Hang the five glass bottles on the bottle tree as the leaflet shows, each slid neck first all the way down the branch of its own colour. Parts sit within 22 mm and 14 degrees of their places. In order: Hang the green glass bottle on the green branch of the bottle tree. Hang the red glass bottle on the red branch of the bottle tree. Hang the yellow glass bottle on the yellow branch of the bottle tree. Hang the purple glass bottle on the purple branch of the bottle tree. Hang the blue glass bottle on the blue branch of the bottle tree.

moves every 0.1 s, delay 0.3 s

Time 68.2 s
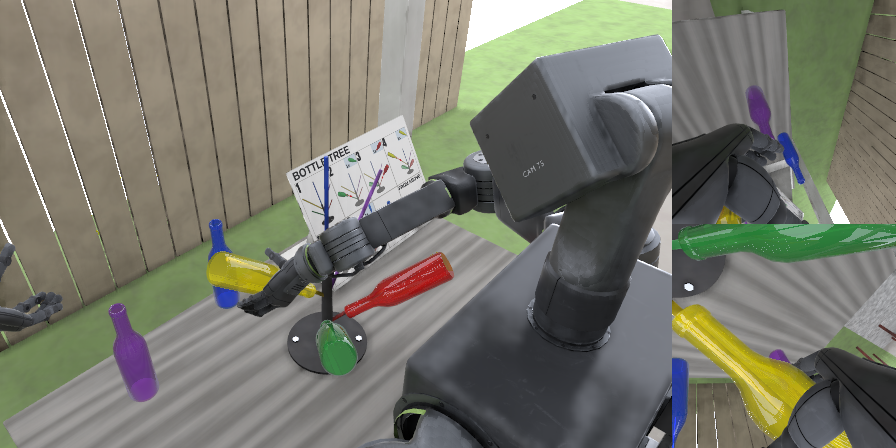C536 R469657421427527563469570435081t513489603i518589604m503590605r490590602l476588586e571618443 L391625389518490598490401492081t513510603i518411604m503410605r489410602l476412586e436605290

R498448463489497501500e480477500 L514536507494503539500
R488440470487497503500e479473499 L512536507497504538500
R485433481487500506500e483471499 L511536506500505534500
R487429489488502509500e488473499 L510534505502507531500
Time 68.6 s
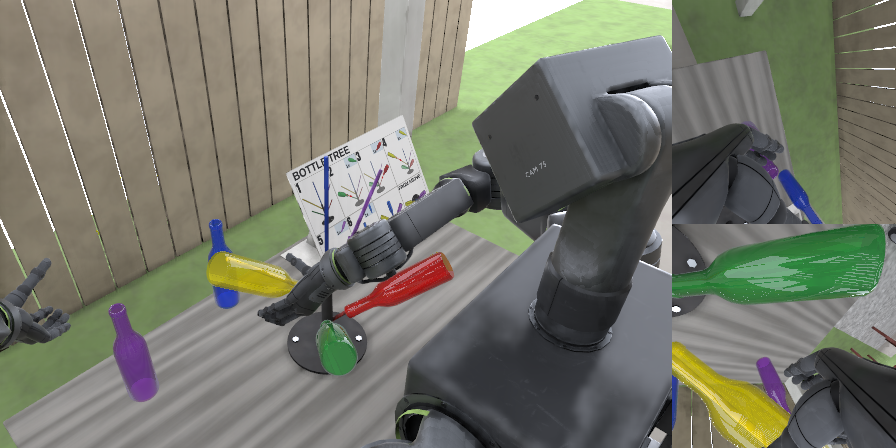C536 R479649409426528561470568433081t513489603i518589604m503590605r490590602l476588586e573616444 L396635391520507598528404501081t513510603i518411604m503410605r489410602l476412586e436604285

R490426497489503511500e495472501 L509533504503508528500
R493426503489504512500 L507533502503509525500
R495426507490505513500 L505535501506509524500
R497428509490506514500e504477500 L504538499509510524500
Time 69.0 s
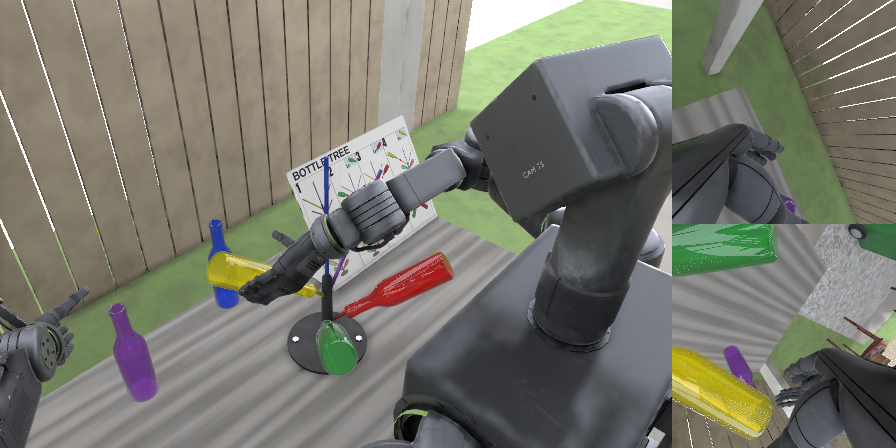C536 R474628401424532556467555424081t513489603i518589604m503590605r490590602l476588586e566607444 L399648393520516597566425499081t513510603i518411604m503410605r489410602l476412586e436605284

R498429511491506514500 L504540496512508523500
R499433511491506513500 L504540493513505521500
R501447509493505511500 L504537491513501519500
R502463506495503508500 L505534491512497517500
